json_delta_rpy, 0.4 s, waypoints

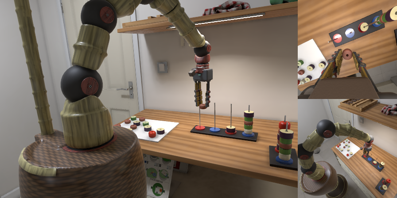R 657 -107 190, 1 1 -100, -18 -98 -1, 38. Base. Camera -320 -594 482, 73 65 -23, 65 -76 -8

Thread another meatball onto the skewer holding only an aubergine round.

{"arm": {"position": {"x": 87.7, "y": -118.5, "z": 31.4}, "rotation": {"roll": -0.2, "pitch": 0.0, "yaw": 0.0}}}
